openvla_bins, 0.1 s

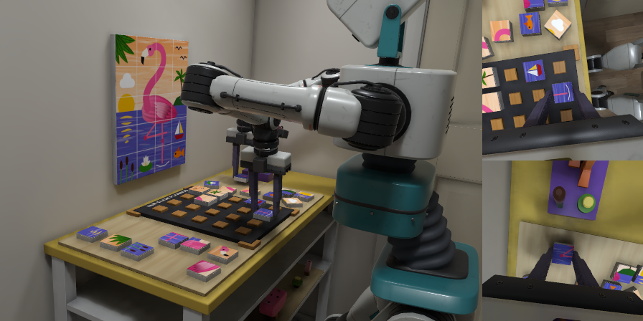R 7 55 1536, -6 97 24, 90 15 -41, 48. L 67 131 1190, 1 93 36, 88 16 -45, 55. Base. Camera 455, 6 -97 -24

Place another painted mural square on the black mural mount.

128 125 119 128 120 126 91 122 124 122 128 120 127 109 128 128 128
